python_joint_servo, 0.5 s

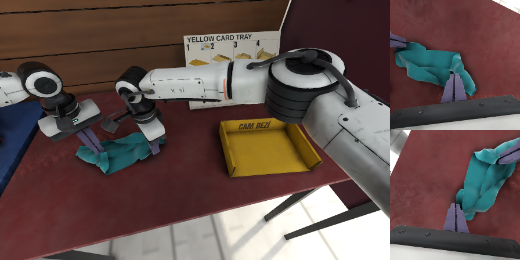R joints 93 -14 -105 62 -82 75 128, 457 136 46, 5 3 -100, 80 60 6, 2. L joints 90 62 -97 104 88 -82 -95, 451 323 56, 1 -1 -100, -69 72 -1, 2. Torso joints 329. Base. Head 0 49. Camera 148 0 496, 66 0 -75, 0 -100 0
right.servo_j([1.622, -0.236, -1.825, 1.088, -1.439, 1.316, 2.239])
right.gripper.move(0.002)
left.servo_j([1.570, 1.087, -1.694, 1.807, 1.539, -1.439, -1.658])
left.gripper.move(0.002)
torso.move(0.329)
base.move(0.000, 0.000, 0.000)
head.move(-0.001, 0.850)

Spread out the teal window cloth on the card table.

right.servo_j([1.661, -0.182, -1.792, 1.160, -1.418, 1.348, 2.099])
right.gripper.move(0.000)
left.servo_j([1.606, 1.094, -1.668, 1.818, 1.574, -1.503, -1.562])
left.gripper.move(0.000)
head.move(-0.002, 0.848)
